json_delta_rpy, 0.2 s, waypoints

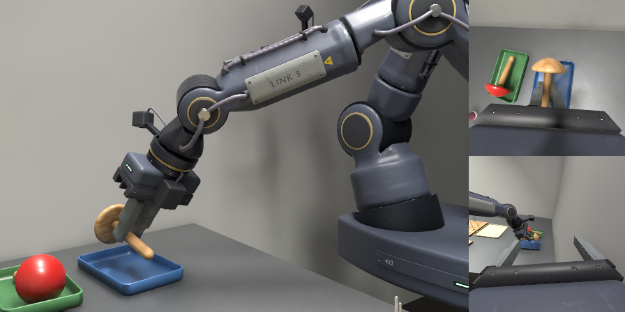R 263 -335 291, 98 -6 -20, -1 -97 22, 110. L 567 -261 65, 29 -44 -85, -96 -9 -28, 15. Camera 953 441 307, -63 -76 -16, -77 64 0

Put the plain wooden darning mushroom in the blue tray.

{"right": {"position": {"x": -0.1, "y": 0.0, "z": 0.0}, "rotation": {"roll": 0.0, "pitch": -0.1, "yaw": 0.0}}, "left": {"position": {"x": 0.1, "y": 0.0, "z": -17.1}, "rotation": {"roll": -0.7, "pitch": 0.0, "yaw": 0.0}, "grip": 0.00}}
